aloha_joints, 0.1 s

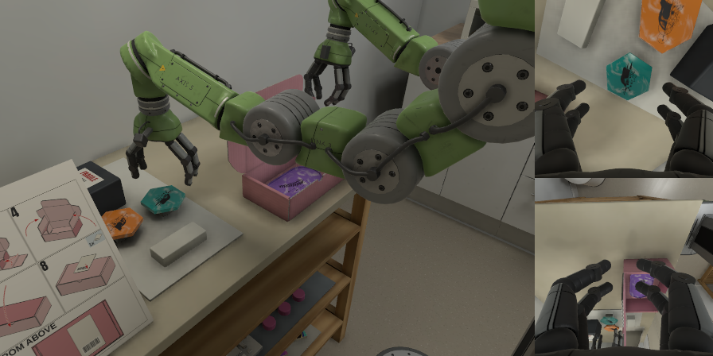R joints 7 8 79 28 80 -153 -117, 567 -200 161, 1 24 -97, -100 0 -1, 34, tips 18 -25 146, 18 25 146, -18 25 147, -18 -25 146. L joints 6 37 37 31 49 -133 -106, 658 257 104, 0 0 -100, 86 51 0, 104, tips 18 60 146, 18 -60 146, -18 -60 146, -18 60 147. Torso joints 690. Base. Camera -2 667 603, 54 -62 -57, -75 -67 1
[0.104, 0.653, 0.645, 0.541, 0.859, -2.323, -1.858, 0.82, 0.018, 0.060, 0.146, 0.018, -0.060, 0.146, -0.018, -0.060, 0.146, -0.018, 0.060, 0.147, 0.130, 0.133, 1.375, 0.486, 1.391, -2.672, -2.037, 0.27, 0.018, -0.025, 0.146, 0.018, 0.025, 0.146, -0.018, 0.025, 0.147, -0.018, -0.025, 0.146, 0.690, 0.000, 0.000, 0.000]

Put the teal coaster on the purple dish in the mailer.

[0.111, 0.662, 0.586, 0.557, 0.820, -2.264, -1.904, 0.82, 0.018, 0.060, 0.146, 0.018, -0.060, 0.146, -0.018, -0.061, 0.146, -0.018, 0.060, 0.147, 0.129, 0.134, 1.375, 0.485, 1.391, -2.672, -2.037, 0.27, 0.018, -0.024, 0.146, 0.018, 0.025, 0.146, -0.018, 0.025, 0.147, -0.018, -0.025, 0.146, 0.690, 0.000, 0.000, 0.000]
